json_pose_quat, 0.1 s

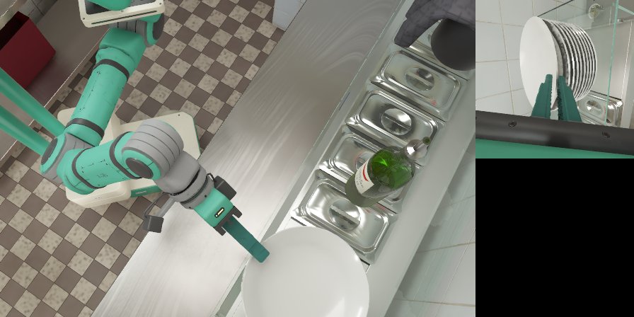R 220 -675 592, 47 -62 -62, -31 55 -78, 10. Camera 174 -724 1357, 6 28 -96, 97 -22 0
{"arm": {"position": [0.220, -0.675, 0.592], "rotation": [0.156, -0.250, 0.865, -0.405], "gripper": 0.010}}

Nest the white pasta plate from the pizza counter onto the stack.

{"arm": {"position": [0.216, -0.670, 0.598], "rotation": [0.157, -0.250, 0.864, -0.407]}}
